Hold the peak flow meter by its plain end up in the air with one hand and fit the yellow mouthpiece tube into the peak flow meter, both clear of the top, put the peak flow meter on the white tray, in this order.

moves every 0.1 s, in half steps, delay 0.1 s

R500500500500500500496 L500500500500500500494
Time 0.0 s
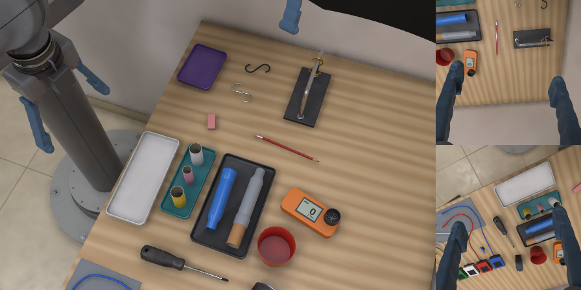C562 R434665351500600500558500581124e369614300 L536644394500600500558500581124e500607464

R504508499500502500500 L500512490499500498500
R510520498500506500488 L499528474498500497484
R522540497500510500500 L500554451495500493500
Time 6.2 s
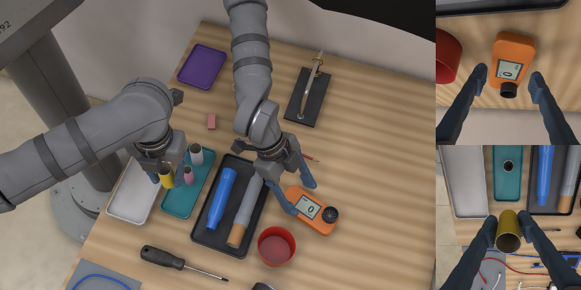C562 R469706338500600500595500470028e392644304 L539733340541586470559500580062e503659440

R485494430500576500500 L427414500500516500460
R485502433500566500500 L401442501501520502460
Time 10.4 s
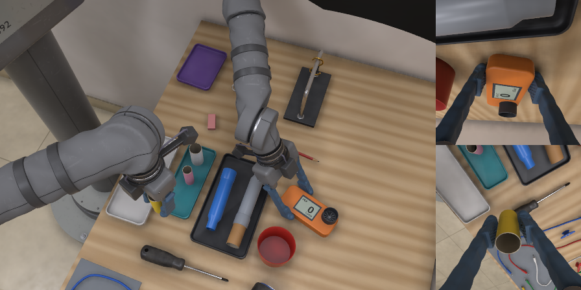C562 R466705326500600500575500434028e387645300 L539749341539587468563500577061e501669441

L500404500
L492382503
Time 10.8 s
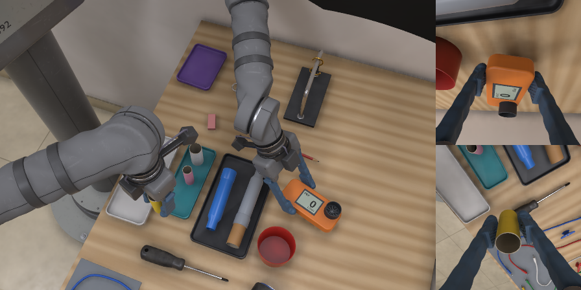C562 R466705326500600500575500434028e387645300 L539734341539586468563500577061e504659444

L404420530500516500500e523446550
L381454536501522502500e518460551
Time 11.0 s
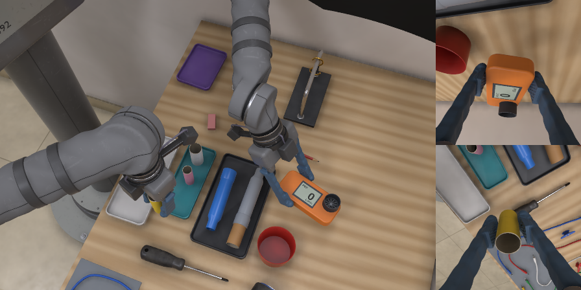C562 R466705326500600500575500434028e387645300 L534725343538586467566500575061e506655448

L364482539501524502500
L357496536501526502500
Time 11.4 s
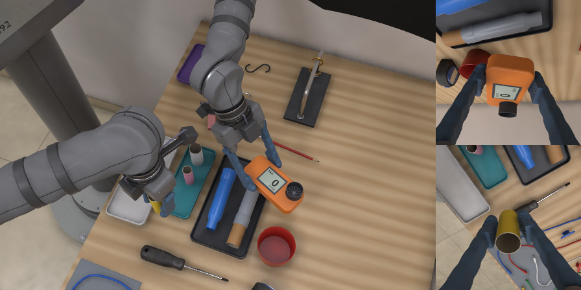C562 R466705326500600500575500434028e387645300 L512721348534586462575500566061e508652454

L349500500501528502500
L349500490501528502500
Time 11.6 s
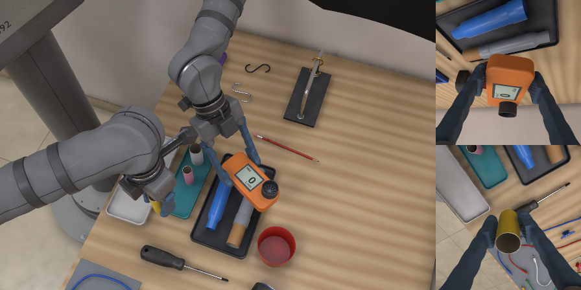C562 R466705326500600500575500434028e387645300 L501721349530586460580500560061e508651453

R499500496500502500500 L350502477501528502500
R499500491 L355502469500530500500
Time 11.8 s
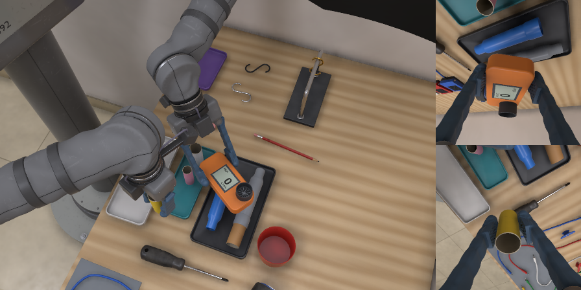C562 R466705326500600500575500434028e387645300 L488721349527586458584500554061e506652449

R498502490 L358500464500530500500
R498504490500502500500 L366500461500528500500
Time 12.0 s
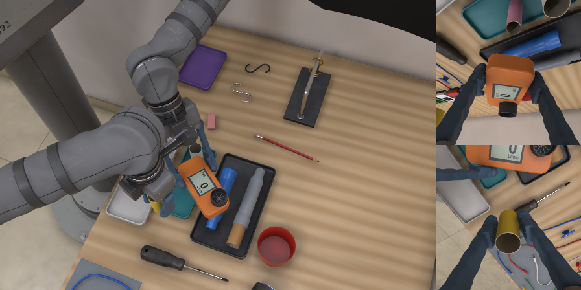C562 R466705326500600500574500433028e386645300 L477721346523587456588500547061e504652443

R499508491 L387498467500522500500e470496433
R498510494 L414500474500516500500e476496448
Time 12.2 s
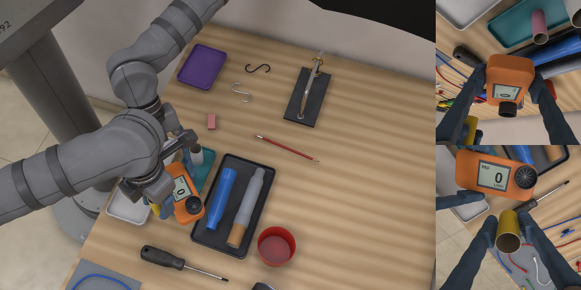C562 R466706325500600500574500433028e386646300 L466721343520587454592500540061e502652437

R499510496 L448498485498510501500
hold
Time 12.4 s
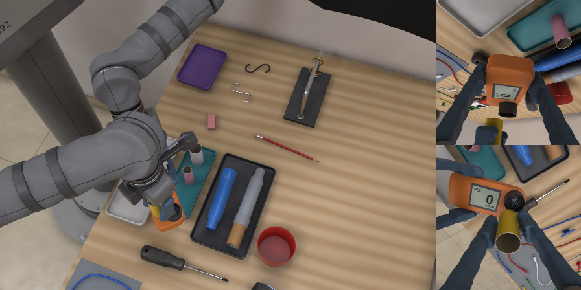C562 R466706324500600500574500433028e386646300 L459721341518587453593499536061e500652434

hold
R500500500
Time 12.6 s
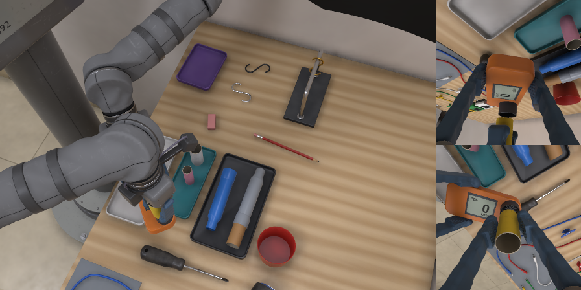C562 R466707324500600500574500433029e386646300 L457721340517587453594500534061e500652433

L500500500
hold
R500500500
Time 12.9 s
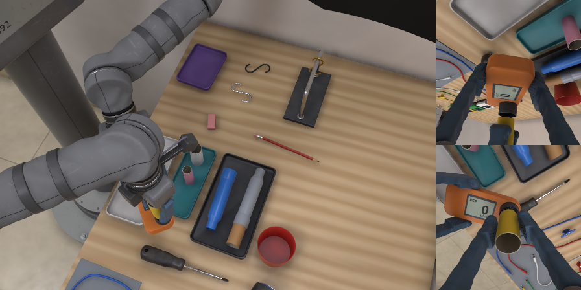C562 R466707324500600500574500433029e386646300 L457721340517586453594500534061e500652433

R502502499499500503500
R503504498501500504500
R504508499
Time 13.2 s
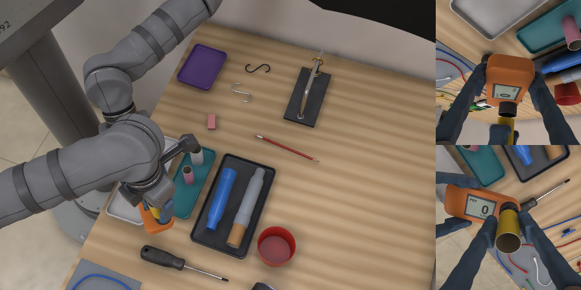C562 R466707324499600500574501433029e386646300 L457721340517586453594500534061e500652433

R503508501
hold
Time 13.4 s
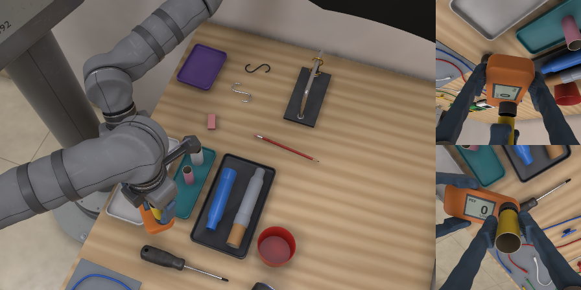C562 R466708324498600500574502433029e387646301 L457721340517586453594500534061e500652433

R500506500500502500500
R500506500500506500500
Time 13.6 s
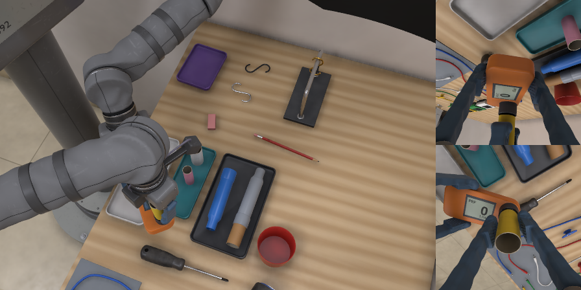C562 R466708324498600500574502432029e387647301 L457721340517586453594500534061e500652433

R500506500500514500500
R500506500500522500500
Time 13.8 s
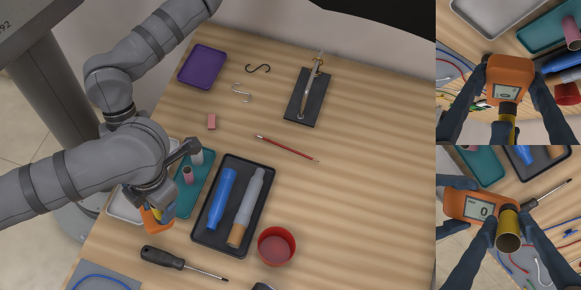C562 R466709324498600500572502430029e387647301 L457721340517586453594500534061e500652433

R500506500500534500500
R500506500500544500500
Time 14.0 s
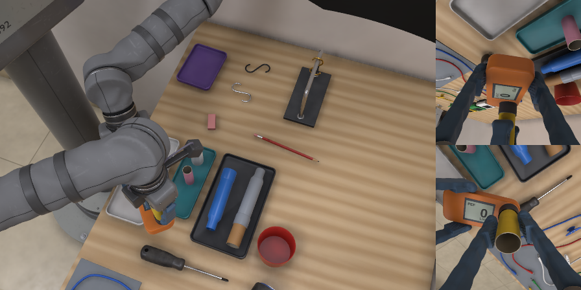C562 R466709324498600501566502425029e387648301 L457721340517586453594500534061e500652433

R500506500499556498500
R500506500499562498500
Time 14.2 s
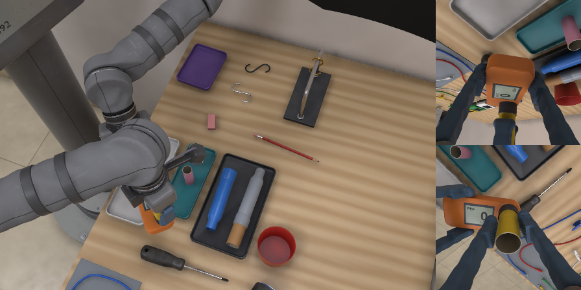C562 R466710324498600501555502416029e387649301 L457721340517586453594500534061e500652433

R498504501497566499500
R500504500500562500500
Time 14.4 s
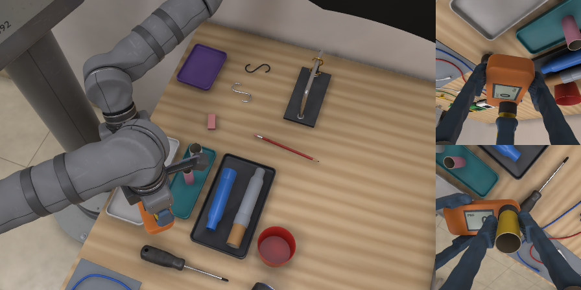C562 R466710324499600500538501408029e387650301 L457721340517587453594500534061e500652433

R500502500500550500500
R500502500500530500500
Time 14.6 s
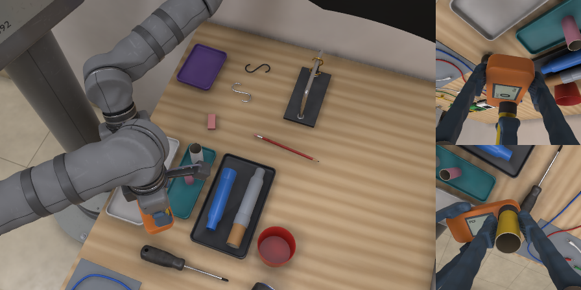C562 R466710324499600501523501403029e387651301 L457722340517587453594500534061e500652433

hold
hold
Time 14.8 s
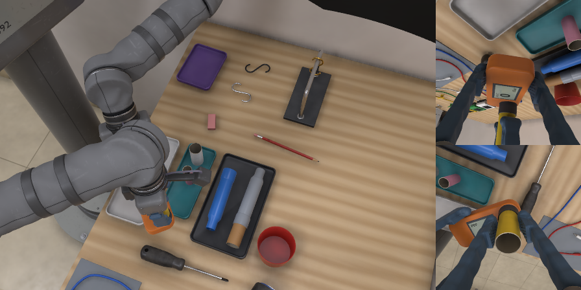C562 R466710324499600501517501401029e387652301 L457721340517587453594500534061e500652433

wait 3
R500502500500500500525
hold
